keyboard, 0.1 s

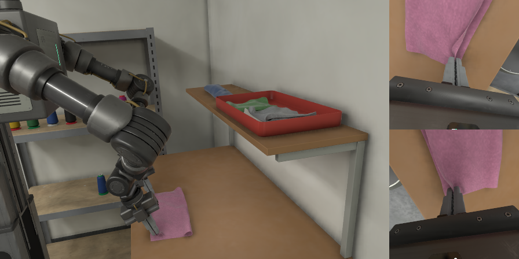R -170 567 762, 35 93 8, 91 -36 20, 2. L -218 568 1009, 35 94 0, -91 34 -24, 2. Base. Camera 592, -2 30 95, 100 7 0

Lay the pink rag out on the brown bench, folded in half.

R> x2 L> a2 z2
